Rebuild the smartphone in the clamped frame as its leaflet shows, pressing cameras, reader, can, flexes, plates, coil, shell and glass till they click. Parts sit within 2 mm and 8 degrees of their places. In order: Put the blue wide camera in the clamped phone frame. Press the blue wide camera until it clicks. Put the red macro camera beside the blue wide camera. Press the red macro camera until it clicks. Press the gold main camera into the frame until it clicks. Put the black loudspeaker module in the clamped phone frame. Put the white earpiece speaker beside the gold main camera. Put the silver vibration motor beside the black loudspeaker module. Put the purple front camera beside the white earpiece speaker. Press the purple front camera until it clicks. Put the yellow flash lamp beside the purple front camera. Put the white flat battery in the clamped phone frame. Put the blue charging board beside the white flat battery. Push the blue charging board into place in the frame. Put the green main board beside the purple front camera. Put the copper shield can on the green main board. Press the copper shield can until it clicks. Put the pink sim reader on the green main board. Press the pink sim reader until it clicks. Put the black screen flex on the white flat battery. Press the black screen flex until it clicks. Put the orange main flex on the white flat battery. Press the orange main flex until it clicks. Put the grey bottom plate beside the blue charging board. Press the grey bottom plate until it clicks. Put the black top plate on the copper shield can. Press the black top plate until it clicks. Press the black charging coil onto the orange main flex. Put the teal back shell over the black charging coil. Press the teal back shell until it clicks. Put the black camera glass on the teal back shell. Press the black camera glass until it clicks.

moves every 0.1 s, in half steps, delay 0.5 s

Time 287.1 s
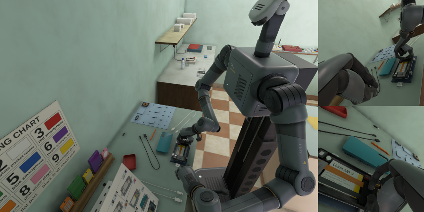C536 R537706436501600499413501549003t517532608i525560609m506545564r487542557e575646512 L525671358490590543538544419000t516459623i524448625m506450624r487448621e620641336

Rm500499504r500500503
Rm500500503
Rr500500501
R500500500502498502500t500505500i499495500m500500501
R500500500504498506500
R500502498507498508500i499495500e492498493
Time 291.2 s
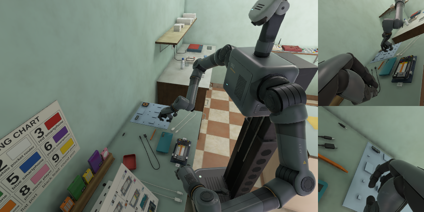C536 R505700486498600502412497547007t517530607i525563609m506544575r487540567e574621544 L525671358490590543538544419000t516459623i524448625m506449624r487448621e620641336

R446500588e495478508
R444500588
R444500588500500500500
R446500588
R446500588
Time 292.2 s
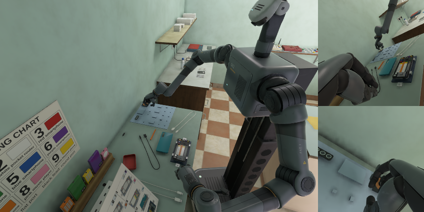C536 R473700538500600500412499548007t517530607i525563609m506544575r487540567e570608550 L525671358489590543538544419000t516459623i524448625m506449624r487448621e620641336

R500506502
hold
hold
R500500500
R500504502
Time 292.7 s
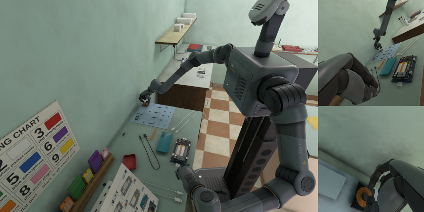C536 R465703549500600500412500548007t517530607i525563609m506544575r487540567e565609546 L525671358490590543538543419000t516459623i524448625m506449624r487448621e620641336

R500510502
R502516500
R502516500
R500512500
R500506500
hold
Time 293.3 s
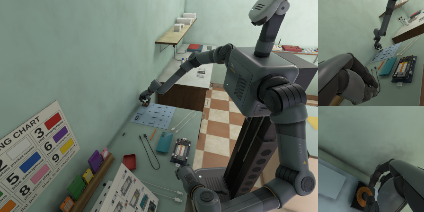C536 R465704549500600500412499548007t517530607i525563609m506544575r487540567e565610546 L525671358490590543538544419000t516459623i524448625m506449624r487448621e620641336

hold
Rt500503500i500497500
Rt500505500i500495500
Ri500495500
Rt500503500i500495500
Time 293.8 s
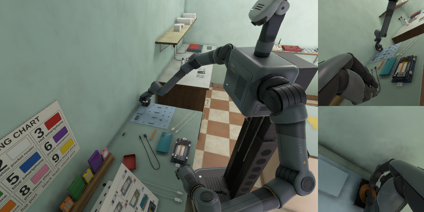C536 R466707549500600500412499548007t517530607i525563609m506544575r487540567e564612544 L525671358490590543538544419000t516459623i524448625m506449624r487448621e620641336

Rt500497500i500499500 Lt501497499
Rt500500499i500498498
Rt501503498i500496497m500500497r500500497
Rt501507498i500494497
R500498500m500500497r500500497
R500488500m500500497r500500497
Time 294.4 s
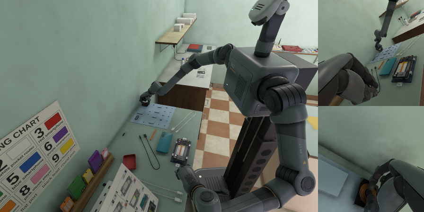C536 R466707549500600500412499548001t517534608i525558610m506544575r487540567e564612544 L525671358490590543538544419000t516459623i524448625m506449624r487448621e620641336

R502478496t501506497m500500497r500500497
R511472477m500500497r500500497
R523472454m500500497r500500497
R536482434
R543494417m500500497r500501498
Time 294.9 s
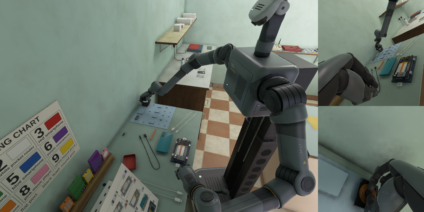C536 R466707549500600500412500548001t517533608i525557609m506544571r487540563e564612544 L525671358490590543538544419000t516459623i524448625m506449624r487448621e620641336

R546500409e512502505
R546500409e510504503
R546500407m500501498r500501499e506512498
R546500407e504518494
R548500409e499520490
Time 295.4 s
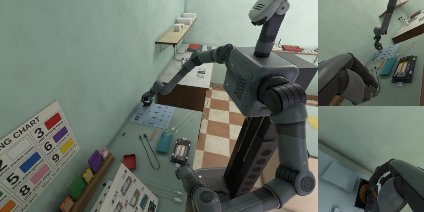C536 R473701535499600501412499548001t516533608i525557609m506544566r487541558e570609549 L525671358490590543538544419000t516459623i524448625m506449624r487448621e620641336

R548500407
R546498407
R546500407
R546500407e490534473
R546500407e486534469
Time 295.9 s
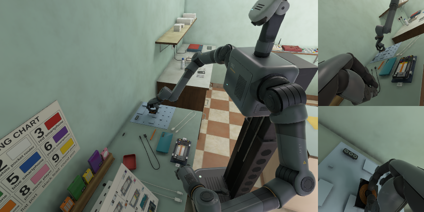C536 R486701510499600501412499548001t516533608i525557609m506545564r487542557e571612548 L525671358490590543538544419000t516459623i524448625m506449624r487448621e620641336

R546498409e488538463
R548500409e489542457
R546500409e489542453
R546500407e487542447
R546498407e488542441
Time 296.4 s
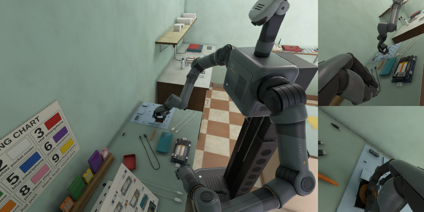C536 R497700486499600501412499548001t516533608i525557609m506545563r487542557e570619543 L525671358490590543538543419000t516459623i524448625m506449624r487448621e620641336

R546498409e490540437
R546500409e492538432
R546500409e493536428
R546500409e495532426
R544498411e499528424
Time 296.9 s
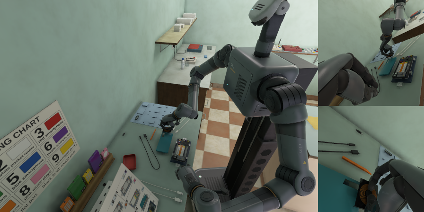C536 R510700461499600501412499548001t516533608i525557609m506545563r487542557e567630531 L525671358490590543538543419000t516459623i524448625m506449624r487448621e620641336

R539502423e502522432
R534506438e502516442
R522512463
R509516481
R502512494
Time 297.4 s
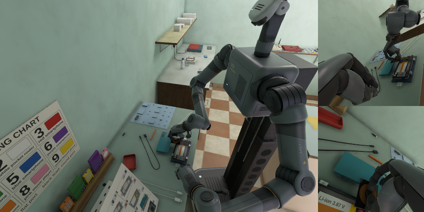C536 R524700433499600501412499548001t516533608i525557609m506545563r487542557e565642508 L525671358490590543538543419000t516459623i524448625m506449624r487448621e620641336

Lt500498499
R500500502
hold
R500500502500502500500t503506497r500501499
R502502500500506498500
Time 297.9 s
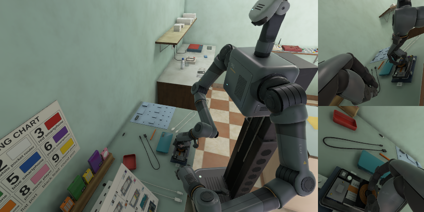C536 R529703423500600501412499548001t516533608i525557609m506545563r487542557e566645499 L525671358490590543538544419000t516459623i524448625m506449624r487448621e620641336

R502504500500510496500
R500506500500510496500 Lt501497499
R500506500498508498500
R500504500
R500502500
R500502500
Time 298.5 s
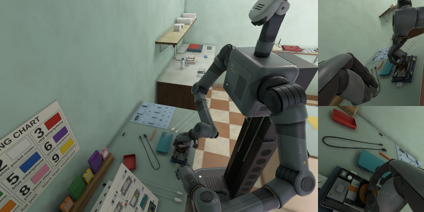C536 R529703423500600500413500550001t517533608i525557609m506545563r486543556e567645499 L525671358490590543538544419000t516459623i524448625m506449624r487448621e620641336

R500504500
R500506500
R502506500
hold
R500506500
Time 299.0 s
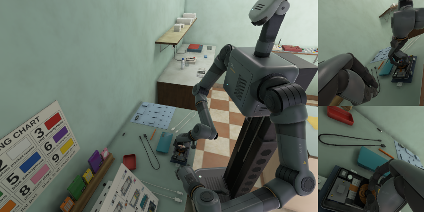C536 R530705423502600499416502555001t518533608i525557609m506545563r486543556e568646497 L525671358490590543538544419000t516459623i524448625m506449624r487448621e620641336

hold
hold
R502506500502494500500
R502506502502486500500
R502506502500484500500
R504506502500486500500
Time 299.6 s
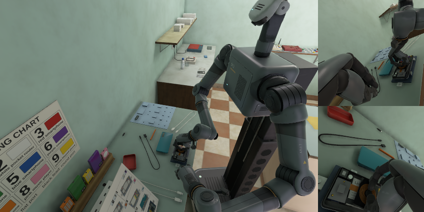C536 R530705423502600499416502555002t518533607i525557609m506545563r486543556e568646497 L525671359489590543538544419000t516459623i524448625m506449624r487448621e620641336

R504508502502490500500
R502506502
hold
hold
R500506502500492500500
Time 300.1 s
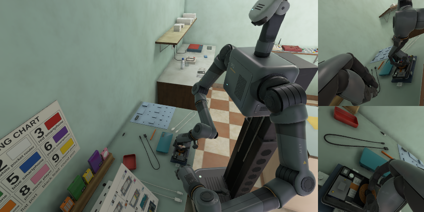C536 R530705423501600500411501546002t519533607i525557609m506545563r486543556e567645500 L525671358490590543538544419000t516459623i524448625m506449624r487448621e620641336

R500506502502486500500t499507498
R500506502502484500500
R500506502502484500500e487490513
R500506502502490500500
hold
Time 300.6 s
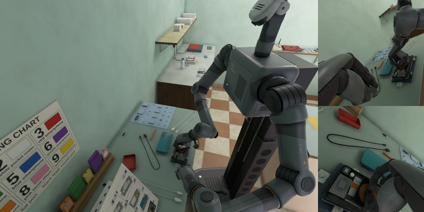C536 R530705423501600500409500542002t519533607i525557609m506545563r486543556e566645501 L525671358489590543538544419000t516459623i524448625m506449624r487448621e620641336

hold
R500506502502492500500
R498506504502486500500
R498506504500484500500
R500506504502484500500
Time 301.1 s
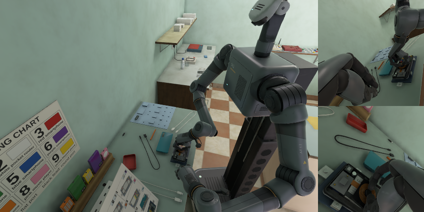C536 R529705423500600502406500533001t518533607i525557609m506545563r486543556e564643503 L525671358489590543538544419000t516459623i524448625m506449624r487448621e620641336

R500506504502490500500
hold
R500506502
hold
R500506502500498500500
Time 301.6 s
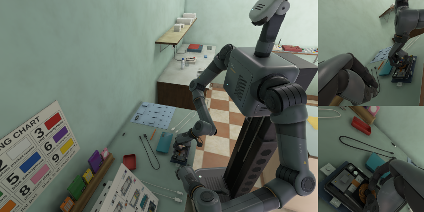C536 R529705423499600502403499524001t518533608i525557608m506545563r486543556e563642505 L525671358489590543538544419000t516459623i524448625m506449624r487448621e620641336

R500500500502488500500
R500496500502480500500
R498494500502484500500
R500496500500494500500
hold
hold
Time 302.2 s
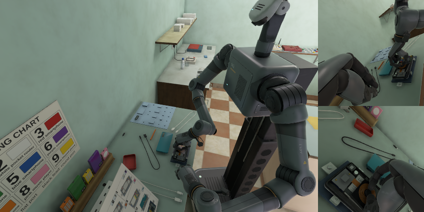C536 R529705423499600502402499520001t518533608i525557608m506545563r486543556e562641506 L525671358489590543538544419000t516459623i524448625m506449624r487448621e620641336

R500502500496504498500
R500502502492510497500e502500506
R500502502490512495500
R500500502490512495500
hold
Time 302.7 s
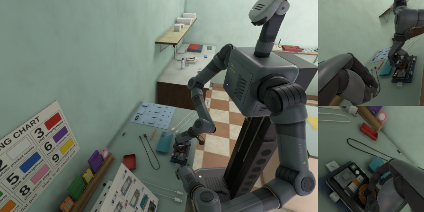C536 R529704423499600503401498511001t517533608i525557609m506545563r486543556e561639508 L525671358490590543538544419000t516459623i524448625m506449624r487448621e620641336

R500502500498502500500
R500506498
R500508500
hold
hold
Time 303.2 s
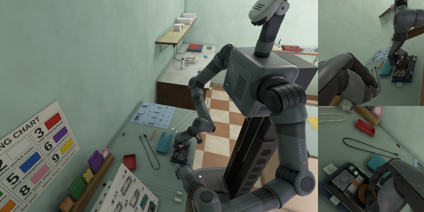C536 R529705424502600495402503519001t517533608i525557609m506545563r486543556e563640510 L525671358490590543538544419000t516459623i524448625m506449624r487448621e620641336

hold
R500514500t502507496i500495498
R500526500498500502500
R500534502
R500540502t502507498i500495498
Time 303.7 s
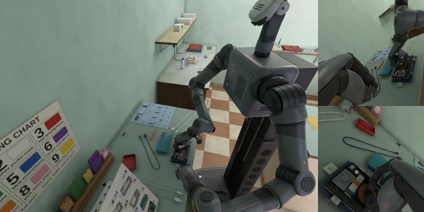C536 R529706423502600495402503520001t517534608i525557609m506545563r486543556e563640509 L525671358490590543538544419000t516459623i524448625m506449624r487448621e620641336

R500540502
R502536502504500496500
R500514502
R500494502e494496502
R500492502 Lt501496500i500503499
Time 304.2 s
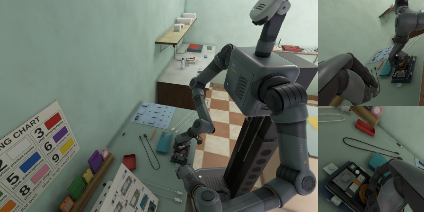C536 R529707423499600493402501520002t516532605i525556606m506545563r486543556e564641509 L526671359489590543538544418000t516459623i524448625m506449624r487448621e620641336

hold
hold
Lt500497499i500502499
R500496500 Lt500498499
hold
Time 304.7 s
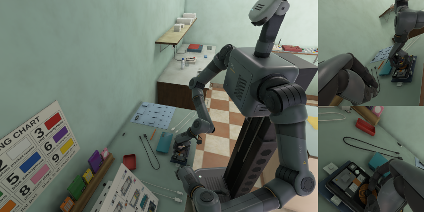C536 R529707423502600494402503519001t516533607i525556608m506545563r486543556e563641510 L525672358490590543539544419000t516459623i524448625m506449624r487448621e620641336

Li500503499
Rt501505497i500496498 Lt501497499
Rt500502499i500498499
Rt500499500i500501500
hold
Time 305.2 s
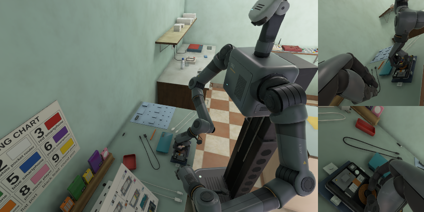C536 R529706423501600495402502520001t517533608i525556608m506545563r486543556e563640509 L525671358490590543538544419000t516459623i524448625m506449625r487448621e620641336

Rt500498500i500503500
Rt500496500i500505500m500500502r500499502
Rt501492499i501510500m500499505r500499505
Rt500488501i501514501m500498507r500499505
Rt500485503i501516502m500499507r500499505
Rt500483509i501517509m500500506r500499505
Rt500484513i501517515r500499504
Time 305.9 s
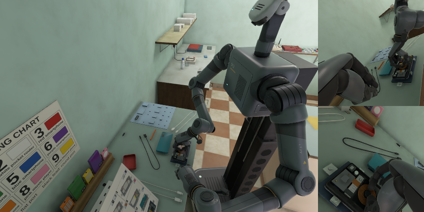C536 R529706423501600495402502520003t516532608i525557608m506545563r486543556e563640510 L525671358490590543538544419000t516459623i524448625m506449625r487448621e620641336

Rt500480512i501518513r500499503
Rt501476506i502524507m500500501
Rt501476501i502528501
Rt502473498i503530499
Rt502471496i503535496
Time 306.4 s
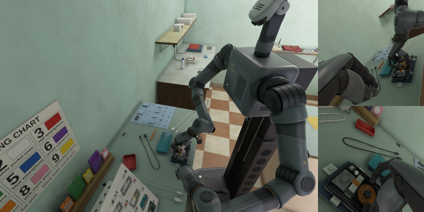C536 R529705423501600494402502520029t517514614i527577614m506543573r487541564e563640510 L525671359489590543538544419000t516459623i524448625m506449625r487448621e620641336

Rt502468494i504539493
Rt502470495i504537493
Rt500480498i503527497
Rt500486499i502520498m500500498r500500499
Rt500491499i502515499m500500497r500500497
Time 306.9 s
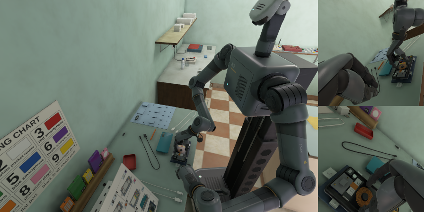C536 R529702423499600493402501519028t517514626i526573628m506543575r487540566e562640510 L526671359489590543538544419000t516459623i524448625m506449625r487448621e620641336

Rt500492499i502514499m500500497
R500526504m500500497r500500497
R500516504t500491499m500500497r500500497
R500504504t500488499i502516499m500500497r500500497
R498478504t500485499i502516498m500500497r500500497
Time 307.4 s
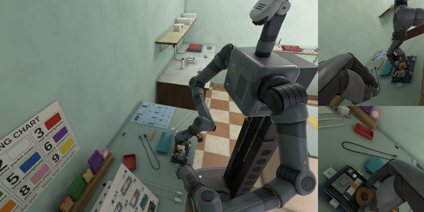C536 R529702423500600493402501519027t517515626i526574628m506544574r487540566e562640510 L526671359489590543538544419000t516459623i524448625m506449625r487448621e620641336

R492452506t500484499i502517498m500500497r500501498e489488509
R467452524502504500500t500487498i501514498m500501506r500500506e481480517
R443468542506506500500t500492499i501508499m500500507r500499506e482476525
R425484551506506500500r500500506e484474527
R419496555506506502500m500500503e486474527 Lt500498499
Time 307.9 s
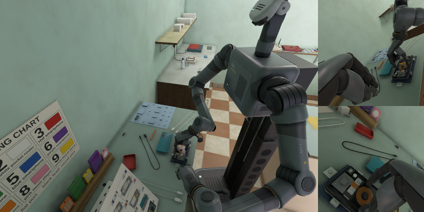C536 R529702423501600494402502519030t517514625i526577627m506544569r487540561e562640511 L525672358489590543538544419000t516459623i524448625m506449625r487448621e620641336

R427504551506506502500m500500501e487478521
R442510540504506502500e491484513
R465516524502504502500
R485520513
R496514504
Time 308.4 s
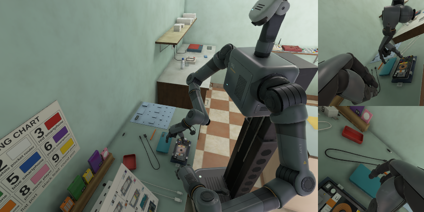C536 R518693431501600497403502523059t517495624i528597625m506544574r487540566e559635516 L525671358489590543538544419000t516459623i524448625m506449625r487448621e620641336

hold
hold
hold
Ri500501500m500500503 Lt501497499
Rt500497499i500504500m500502518
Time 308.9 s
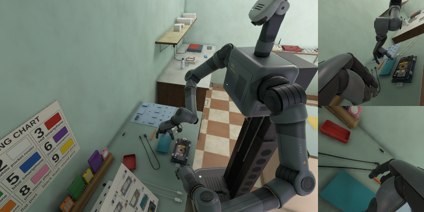C536 R505697441500600501404500527059t517495624i528597625m506544575r487541567e557631519 L525671358490590543538544419000t516459623i524448625m506449624r487448621e620641336

Rt500494499i501507499m500522540
R500502500t500493498i500504499m500548544
Ri500504499m500558528
Rm500542508
hold
hold
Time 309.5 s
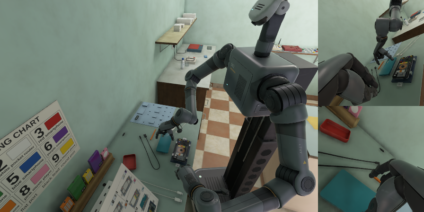C536 R505697441500600501404500527062t517493623i529601625m506544588r487541567e557631519 L525671358490590543538544419000t516459623i524448625m506449624r487448621e620641336

Rm500502500
hold
hold
hold
hold
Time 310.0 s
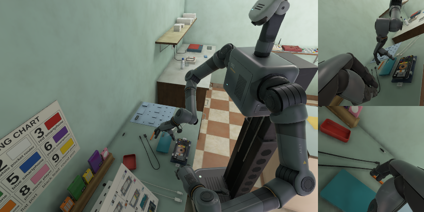C536 R505697441500600500404500527096t517487622i529606623m506606625r487541567e557632519 L525671358490590543538544419000t516459623i524448625m506449624r487448621e620641336

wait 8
R500508500t500508502i499492501m500495500
R498520500
R498534500m500495500
R496542500500500498500m500495500
R498536500t500505501i500498501m500498500r500500499
R500524500500500500500t501500500i500501500m500498500r500499500
R500512502t500499500i500501500
hold
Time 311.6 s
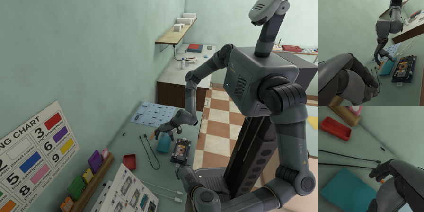C536 R504700441500600501404500527090t517494623i528598625m506603625r487541567e557632518 L525671358490590543538544419000t516459623i524448625m506449624r487448621e620641336

R500500500
Rr500501500
Rt500502500i500497500m500497500
Rt500504500i500495500m500495500
Ri500495500m500495500
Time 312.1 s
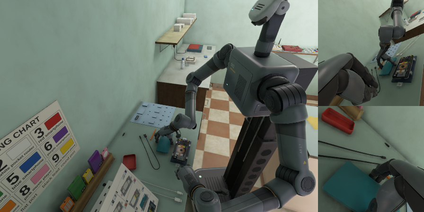C536 R504707441501600501404500527087t517495624i528599625m506599625r487540567e559634516 L525671358490590543538544419000t516459623i524448625m506449624r487448621e620641336

Rt500503500i500495500m500495500
Rt500503500i500495500m500495500
Rt500503500i500495500m500495500
Rt500499500i500499500m500499500
Rt500508501i500497501m500497500r500500499
Rt500517501i500494500m500494499r500500497
Rt501522500i499490500m500491499
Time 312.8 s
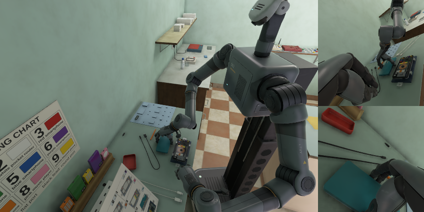C536 R504707441501600501404500527076t517499624i528591625m506592625r487541567e559634516 L525671358490590543538544419000t516459623i524448625m506449624r487448621e620641336

R500498500r500500497
R500490500i499489500m500489499r500500497e492494503
R500478500r500500497
R500462502r500500497
R504448500
